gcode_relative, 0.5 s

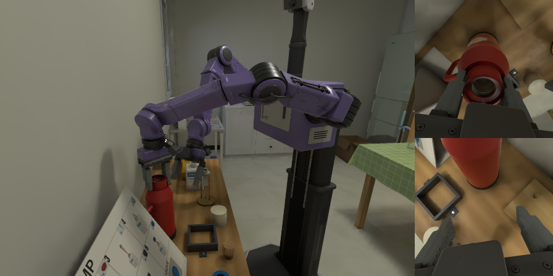R 525 24 153, 41 34 -85, 64 -77 0, 94. L 634 110 209, -1 0 -100, -92 -38 1, 53. Base. Camera 694 763 564, -32 -90 -31, -94 34 -1

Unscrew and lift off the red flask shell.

T2 G91 G1 X-1.2 Y-0.7 Z4.7 A0.1 B0.1 C57.8 S43.3
